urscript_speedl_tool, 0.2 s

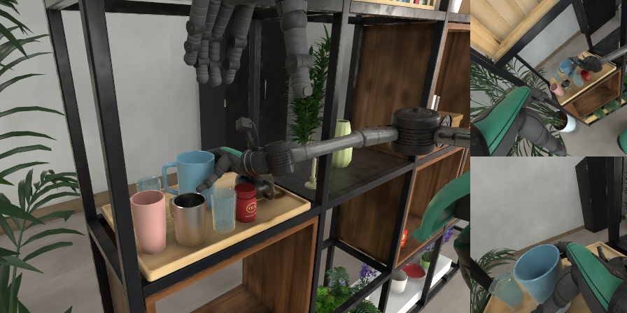R -91 310 711, -85 52 -3, -11 -12 99, 96, tips 16 -24 116, 21 116 118, 4 114 122, -13 111 119, -27 105 102. L 22 35 321, 0 100 0, 60 0 -80, 96, tips 15 12 123, 21 -106 124, 4 -106 125, -13 -107 122, -28 -104 102. Camera 429, 0 35 94, 100 0 0

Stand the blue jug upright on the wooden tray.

speedl(in_tool([0.000, 0.001, -0.013, 0.00, 0.00, 0.00]), a=5) # right
rq_move(0) # right
set_thumb([0.012, 0.011, 0.005]) # right
set_index([0.000, 0.000, 0.000]) # right
set_middle([0.000, 0.000, 0.000]) # right
set_ring([0.000, 0.011, -0.004]) # right
set_little([0.000, 0.000, 0.000]) # right
speedl(in_tool([0.000, 0.000, 0.000, 0.00, 0.00, 0.00]), a=5) # left
rq_move(0) # left
set_thumb([0.000, 0.000, 0.000]) # left
set_index([0.000, 0.000, 0.000]) # left
set_middle([0.000, 0.000, 0.000]) # left
set_ring([0.000, 0.000, 0.000]) # left
set_little([0.000, 0.000, 0.000]) # left
